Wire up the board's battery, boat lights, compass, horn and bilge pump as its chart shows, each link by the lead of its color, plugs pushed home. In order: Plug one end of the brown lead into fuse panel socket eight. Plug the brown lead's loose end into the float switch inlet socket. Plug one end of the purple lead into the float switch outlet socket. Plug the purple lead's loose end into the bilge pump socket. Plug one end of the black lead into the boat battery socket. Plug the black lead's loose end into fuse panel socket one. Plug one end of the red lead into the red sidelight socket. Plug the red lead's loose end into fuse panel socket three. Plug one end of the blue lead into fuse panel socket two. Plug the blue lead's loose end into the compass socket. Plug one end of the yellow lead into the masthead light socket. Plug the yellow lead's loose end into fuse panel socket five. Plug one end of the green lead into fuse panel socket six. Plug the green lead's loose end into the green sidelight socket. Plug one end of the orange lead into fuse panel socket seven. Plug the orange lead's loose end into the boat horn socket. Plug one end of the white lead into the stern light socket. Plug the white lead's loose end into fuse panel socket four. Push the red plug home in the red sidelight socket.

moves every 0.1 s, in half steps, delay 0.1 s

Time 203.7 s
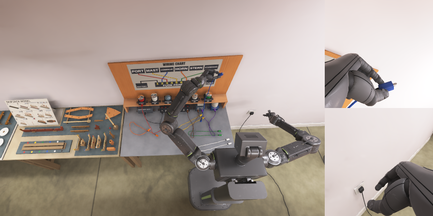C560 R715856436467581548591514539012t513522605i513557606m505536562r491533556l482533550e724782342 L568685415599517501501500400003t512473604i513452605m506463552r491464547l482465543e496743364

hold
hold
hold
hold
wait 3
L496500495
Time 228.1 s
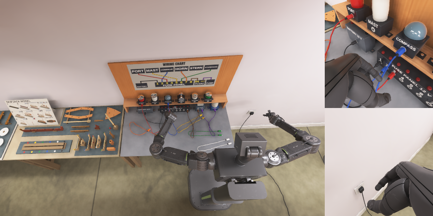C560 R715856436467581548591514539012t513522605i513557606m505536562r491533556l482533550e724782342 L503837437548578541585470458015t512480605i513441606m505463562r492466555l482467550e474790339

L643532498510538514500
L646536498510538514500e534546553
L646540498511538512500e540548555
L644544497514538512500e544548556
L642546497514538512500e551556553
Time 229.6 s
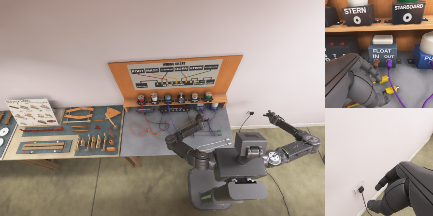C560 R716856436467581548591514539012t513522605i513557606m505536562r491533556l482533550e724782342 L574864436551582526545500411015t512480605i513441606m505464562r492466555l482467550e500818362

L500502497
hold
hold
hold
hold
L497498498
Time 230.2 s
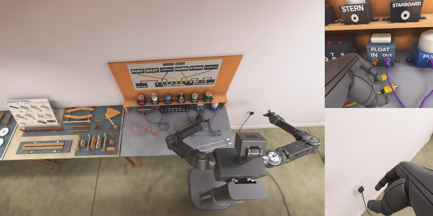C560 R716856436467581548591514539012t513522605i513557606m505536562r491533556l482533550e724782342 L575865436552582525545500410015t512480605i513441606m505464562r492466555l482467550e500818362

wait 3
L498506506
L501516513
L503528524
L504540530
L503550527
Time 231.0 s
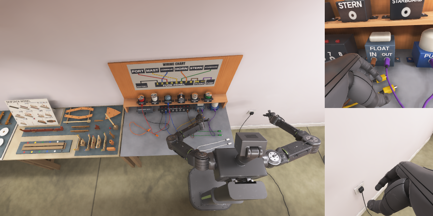C560 R716856436467581548591514539012t513522605i513557606m505536562r491533556l482533550e724782342 L575867439552582525545499410015t512480605i513441606m505464562r492466555l482467550e501819363

L503554520
L500548510
L498536503
L497520500
hold
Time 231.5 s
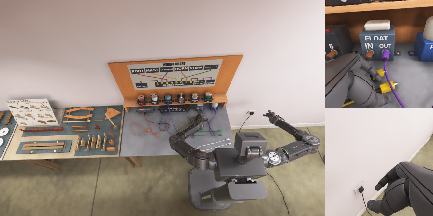C560 R716856436467581548591514539012t513522605i513557606m505536562r491533556l482533550e724782342 L576877442552582525545500410015t512480605i513441606m505464562r492466555l482467550e506823363

hold
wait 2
Lt500494500i500506500
hold
Lt500494500i500506500
Lt500494500i501507500
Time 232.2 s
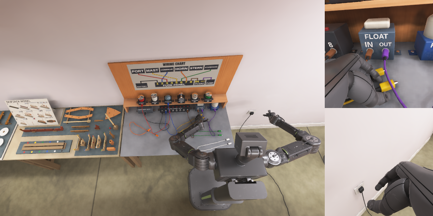C560 R716856436467581548591514539012t513522605i513557606m505536562r491533556l482533550e724782342 L576877442552582525545500410009t513476605i513445606m505464562r492466555l482467550e506824363

Lt500495500i501506500
Lt499494500i500505500
Lt500493498i501507498
Lt501488496i502513496m500500498r500500498l501500499
Lt501485495i503516495m500500497l501500498
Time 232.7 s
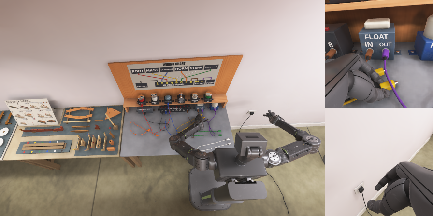C560 R716856436467581548591514539012t513522605i513557606m505536562r491533556l482533550e724782342 L576877442552582525545500410003t513472606i513449607m505464562r492466555l482467550e506824363

Lt500489497i501511497r500500497
Lt500491498i500510497m500500497l500500498
Li500510497r500500498l500500498
Lm500500498r500500498
Lm500500498r500499498l500499499
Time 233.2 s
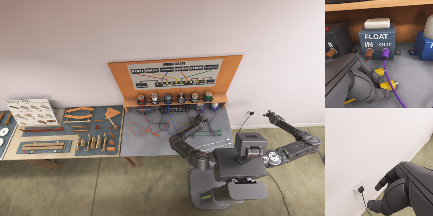C560 R716856436467581548591514539012t513522605i513557606m505536562r491533556l482533550e724782342 L576877442552582526545500410003t513472605i513450607m505463558r492467552l482467547e506824363

hold
Lt501489497i502512497l500499499
Lt501488496i502513496m500499499r499499499l500499499
L490494493t501482494i503518493m500499499e490490500
L472480485t502476491i505525489m500499498r500499498l500499498
L459454478502504497500t502477491i504523490m500500498
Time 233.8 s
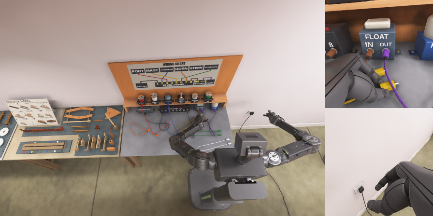C560 R716856436467581548591514539012t513522605i513557606m505536562r491533556l482533550e724782342 L575877442552582525545500411003t512472605i513451607m505462555r491465550l482465545e506823363

L455418480503508492500t502484495i503516494m500500498r500499498
L460386484505514489500l500500499e430434485
L466362489506518485500t502482494i502518493e430422488
L471348492507520483500t502479493i503521492e433414487
L476342493507522483500t502477491i504523490e438414483
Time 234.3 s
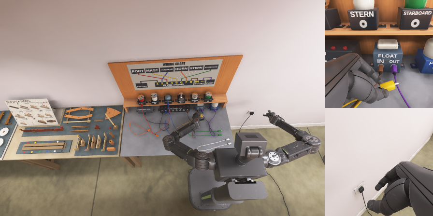C560 R715856436467581548591514539012t513522605i513557606m505536562r491533556l482533550e724782342 L568859439558578524539500408003t512472605i513451607m505462553r492464548l482465543e494814360

L476338493508520481500t503475490i505525489r500500499e447416482
L476336493507516480500t503474489i505527487e452416481
L471336492506512477500
L470338491507508476500
L468338490508504474500
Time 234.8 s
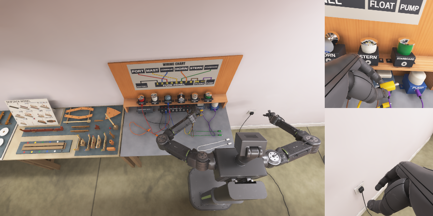C560 R715856436467581548591514539012t513522605i513557606m505536562r491533556l482533550e724782342 L563828438570569520529500404002t511471605i514451607m505462553r492464547l482465543e484798357

L465338490508502474500
L465338490508502474500
L465340490508502474500
L466342489508502474500e483448476
L468342490507500473500t505473489
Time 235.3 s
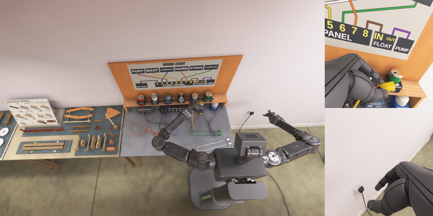C560 R715856436467581548591514539012t513522605i513557606m505536562r491533556l482533550e724782342 L557796437581555523527500404002t511471605i514451607m505462553r492464547l482465543e477786350

L471340489508500474500
L475340490506500477500
L480340493507500480500
L485338494505502482500
L489338495506502485500
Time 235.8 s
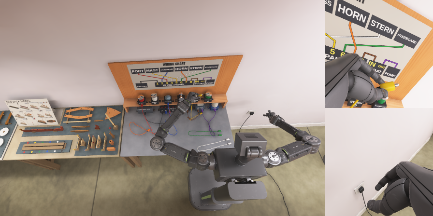C560 R715856436467581548591514539012t513522605i513557606m505536562r491533556l482533550e724782342 L552764436588540525528500404002t511471605i514451607m505462553r492464547l482465543e476778348

L490338493505500486500e521458539
L492338494505500486500e526450543
L492338494505500486500e529446542
L492338494505500486500e535438544
L492338494505500486500t506473489
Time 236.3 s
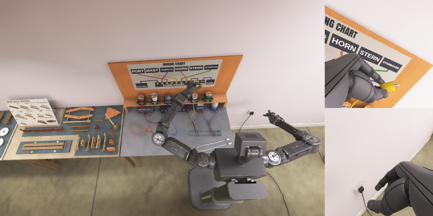C560 R715856436467581548591514539012t513522605i513557606m505536562r491533556l482533550e724782342 L550732435591531525527500404002t511471605i514451607m505462553r492464547l482465543e480770355

L490338493505500486500
L491338491506500485500
L491346491505498486500
L493358493505498486500
L495380494
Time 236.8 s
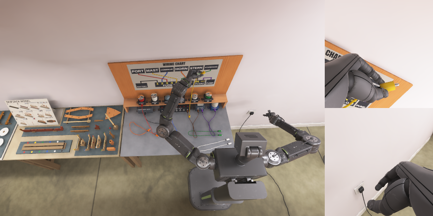C560 R715856436467581548591514539012t513522605i513557606m505536562r491533556l482533550e724782342 L549701435594522526526500404002t511471605i514451607m505462553r492464547l482465543e489756364

L495406497504498491500
L498436496
L498464496
Lt506476491i504523490m500500499
L497494498t505483494i502517494
